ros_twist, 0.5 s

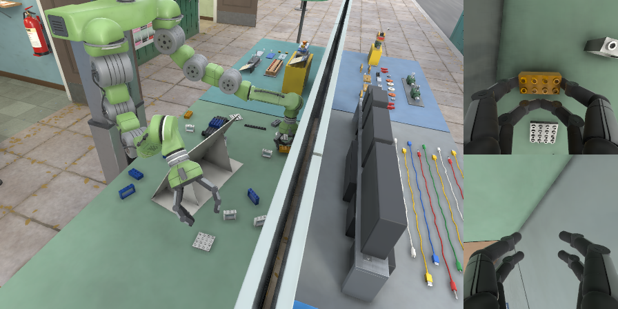R 563 -500 278, 63 -39 -67, 73 59 34, 60, tips 18 -38 146, 18 38 147, -18 38 147, -18 -38 147. L 671 263 25, 1 0 -100, -97 -25 -1, 56, tips 18 34 146, 18 -38 146, -18 -5 139, -18 5 139. Base. Camera 786 -966 880, -25 75 -61, 94 34 5

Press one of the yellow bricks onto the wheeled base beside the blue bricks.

right_twist: {linear: {x: -0.001, y: 0.000, z: 0.000}, angular: {x: 0.00, y: 0.00, z: 0.00}}
right_gripper: {position: 0.060}
right_thumb: {thumb_x: 0.000, thumb_y: 0.000, thumb_z: 0.000}
right_index: {index_x: 0.000, index_y: 0.000, index_z: 0.000}
right_middle: {middle_x: 0.000, middle_y: 0.000, middle_z: 0.000}
right_ring: {ring_x: 0.000, ring_y: 0.000, ring_z: 0.000}
left_twist: {linear: {x: 0.000, y: 0.001, z: 0.098}, angular: {x: 0.00, y: 0.00, z: 0.00}}
left_gripper: {position: 0.041}
left_thumb: {thumb_x: 0.000, thumb_y: 0.000, thumb_z: 0.000}
left_index: {index_x: 0.000, index_y: 0.000, index_z: 0.000}
left_middle: {middle_x: 0.000, middle_y: 0.000, middle_z: 0.000}
left_ring: {ring_x: 0.000, ring_y: 0.000, ring_z: 0.000}
cmd_vel: {linear: {x: 0.000, y: 0.000}, angular: {z: 0.000}}
